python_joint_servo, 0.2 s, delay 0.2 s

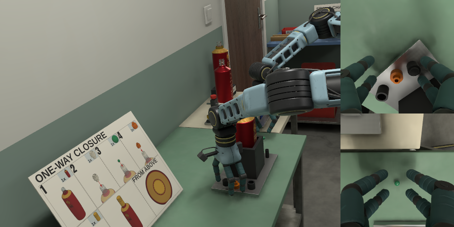R joints 100 53 -123 99 -87 65 51, 476 -270 44, 0 0 -100, -99 12 0, 28, tips 19 -22 131, 19 22 131, -19 22 131, -19 -22 131. L joints 95 22 -121 77 -78 63 -2, 533 123 34, 0 0 -100, 62 -79 0, 71, tips 19 44 131, 19 -43 131, -19 -44 131, -19 44 131. Torso joints 669. Base. Camera 276 1145 673, 35 -87 -35, -94 -33 -14
right.servo_j([1.748, 0.921, -2.144, 1.725, -1.524, 1.128, 0.885])
right.gripper.move(0.028)
right.move_thumb(0.019, -0.022, 0.131)
right.move_index(0.019, 0.022, 0.131)
right.move_middle(-0.019, 0.022, 0.131)
right.move_ring(-0.019, -0.022, 0.131)
left.servo_j([1.658, 0.389, -2.104, 1.338, -1.360, 1.107, -0.029])
left.gripper.move(0.071)
left.move_thumb(0.019, 0.044, 0.131)
left.move_index(0.019, -0.043, 0.131)
left.move_middle(-0.019, -0.044, 0.131)
left.move_ring(-0.019, 0.044, 0.131)
torso.move(0.669)
base.move(0.000, 0.000, 0.000)

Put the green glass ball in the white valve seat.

right.servo_j([1.683, 0.892, -2.154, 1.685, -1.553, 1.070, 0.890])
right.move_thumb(0.019, -0.021, 0.131)
right.move_middle(-0.019, 0.023, 0.131)
